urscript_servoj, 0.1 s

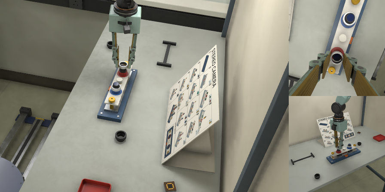R joints -31 40 112 0 28 112, 641 373 932, 0 0 -100, -98 -17 0, 38. Torso joints 165. Base. Camera 889 -829 1851, -9 74 -67, 98 19 8
servoj([-0.5487, 0.6967, 1.9485, -0.0026, 0.4930, 1.9467])
rq_move(200)
set_torso([0.165])
set_base([0.000, 0.000, 0.0000])

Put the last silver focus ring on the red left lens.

servoj([-0.5485, 0.7046, 1.9502, -0.0019, 0.4834, 1.9458])
rq_move(255)
set_base([0.000, 0.000, 0.0002])
